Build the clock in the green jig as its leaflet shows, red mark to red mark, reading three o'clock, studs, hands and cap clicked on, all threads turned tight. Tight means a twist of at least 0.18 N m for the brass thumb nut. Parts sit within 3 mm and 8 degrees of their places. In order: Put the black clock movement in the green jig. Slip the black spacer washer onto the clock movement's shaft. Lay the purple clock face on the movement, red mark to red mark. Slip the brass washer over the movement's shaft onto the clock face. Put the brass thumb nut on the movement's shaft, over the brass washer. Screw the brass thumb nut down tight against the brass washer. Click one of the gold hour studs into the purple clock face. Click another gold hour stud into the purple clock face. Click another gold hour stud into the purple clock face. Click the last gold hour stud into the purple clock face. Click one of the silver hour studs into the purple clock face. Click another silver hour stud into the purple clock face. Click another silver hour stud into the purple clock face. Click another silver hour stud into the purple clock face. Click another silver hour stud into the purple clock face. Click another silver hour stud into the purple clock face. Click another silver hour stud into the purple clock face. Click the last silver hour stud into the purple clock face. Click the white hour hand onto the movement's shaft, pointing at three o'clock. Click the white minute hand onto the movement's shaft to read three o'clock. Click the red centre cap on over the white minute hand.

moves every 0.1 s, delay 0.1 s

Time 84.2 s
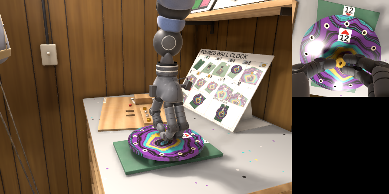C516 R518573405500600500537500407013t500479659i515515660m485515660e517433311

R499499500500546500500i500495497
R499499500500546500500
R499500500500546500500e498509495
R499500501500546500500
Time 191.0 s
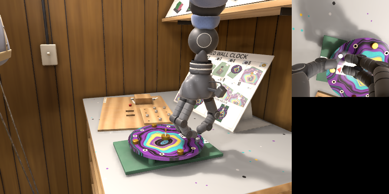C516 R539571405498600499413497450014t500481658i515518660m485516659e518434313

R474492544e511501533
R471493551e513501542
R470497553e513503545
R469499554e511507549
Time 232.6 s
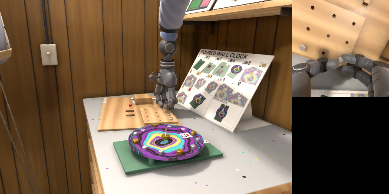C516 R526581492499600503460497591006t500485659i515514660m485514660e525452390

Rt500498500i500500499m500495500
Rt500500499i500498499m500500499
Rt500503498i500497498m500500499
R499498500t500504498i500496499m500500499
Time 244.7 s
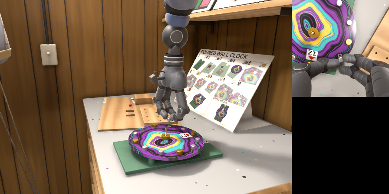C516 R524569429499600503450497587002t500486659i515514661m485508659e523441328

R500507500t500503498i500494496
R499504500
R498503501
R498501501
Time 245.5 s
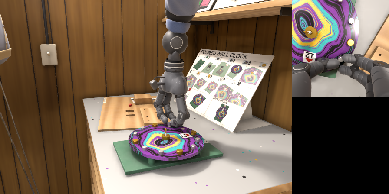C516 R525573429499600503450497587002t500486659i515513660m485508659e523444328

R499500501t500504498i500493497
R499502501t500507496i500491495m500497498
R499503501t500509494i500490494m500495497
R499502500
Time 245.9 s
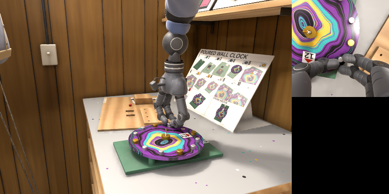C516 R525574429499600503450497587001t500486659i515513660m485506658e523444328

R499503500t500510495i500489494
R498505500t500509495m500499500
R498506500i500488495
R498507500
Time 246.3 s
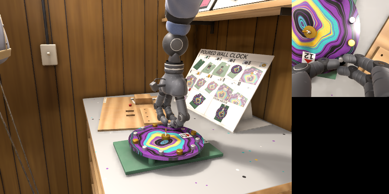C516 R525575429499600503450497587000t500487658i515514660m485503656e523445328

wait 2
R499502501t500506497i500491496
R499500501t500502499i500497499
R499498501t500499500i500501500m500501500
R499496501t500498500i500502500m500502500
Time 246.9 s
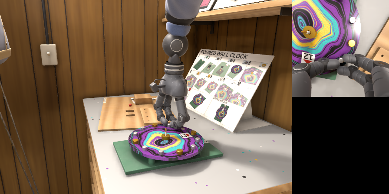C516 R525575429498600503450497587000t500487658i515514660m485503656e523445328

R499495501t500496500i500504500m500504500
R498496501t500495500i500505500m500506501
R498493501i500502500m500511502
R499490503m500510503
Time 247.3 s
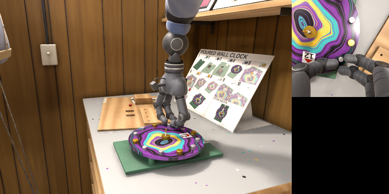C516 R525574429499600503450497587006t500483658i515518660m485506656e523445328

R501490512m500508502
R503493522t500499501m500504502e505497520
R505497535e508499534
R507501544m500501501e509503543
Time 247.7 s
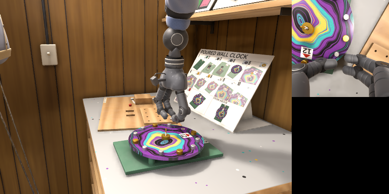C516 R525571434499600503450497587014t500481658i515518660m485517659e524443333

R506505546m500501500
R506508542m500501500
R505510531
R502512521
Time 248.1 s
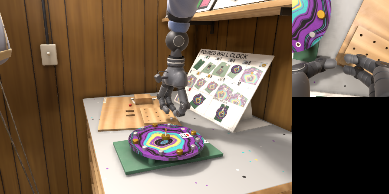C516 R529574453498600502450497587015t500480659i515518660m485518660e527445352

R500512511
R499510504
R500507500
R499504500
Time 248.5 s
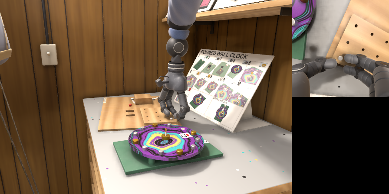C516 R530579459498600502450497587015t500480659i515518660m485518660e528449358

hold
hold
hold
Rt500505500i500495500m500495500
hold
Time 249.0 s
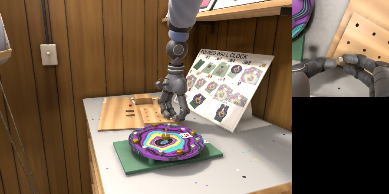C516 R530580459499600503450497587015t500480659i515518660m485518660e528450358

Rt500505500i500495500m500495500
Rt500504500i500495500m500495500
Rt500504500i500495500m500495500
Rt500499500i500500499m500495500
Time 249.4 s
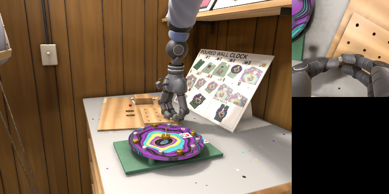C516 R530580459499600503450497587005t500485659i515513660m485512660e528450358

Rt500501499i500498499m500500499
Rt500503497i500497498m500500499
Rt500504497i500496498m500500499
hold
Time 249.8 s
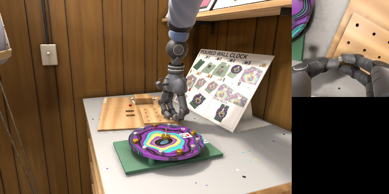C516 R530580459499600503450497587003t500486659i515513660m485509659e528450358

R499496500i500495498m500499499
R499491500
R499485496500502500500e500490494
R500480489500507500500
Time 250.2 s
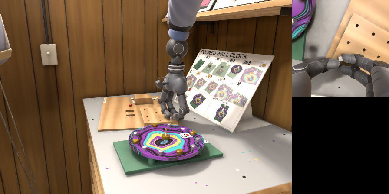C516 R530579458499600503450497587002t500486658i515514661m485509659e528449357

R503478477500514500500
R505480462500522500500
R506484451500528500500e493496450
R507488448500530501500e491497449
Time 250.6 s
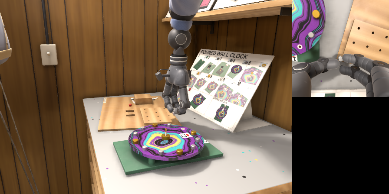C516 R532570448500600503470497595002t500486658i515514661m485509658e526445345

R506492454499527501500
R505496463499522500500
R503499474499516500500
R502501482499511500500
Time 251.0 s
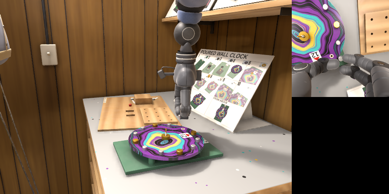C516 R535567428501600503510497599002t500486658i515514661m485509658e522444325

R501503490500506500500
R499504497500502500500
hold
R499500501
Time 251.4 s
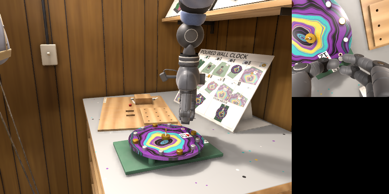C516 R536569422501600503521497598002t500486658i515514661m485509658e520446320

hold
hold
hold
R499503500
R500508500
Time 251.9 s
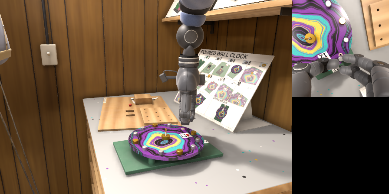C516 R536569422501600503521497598002t500486658i515514661m485509658e520446320

R500508500t500503499i500494496
R499504501
R498502501
R498501501
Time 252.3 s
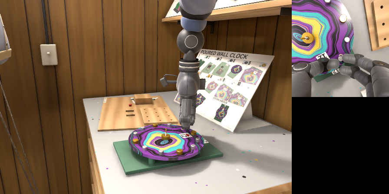C516 R536573422501600503521497598002t500486659i515513660m485509658e521448320

hold
hold
R499501500t500504498m500499500e500499500
R499502500t500507495i500492496m500496498
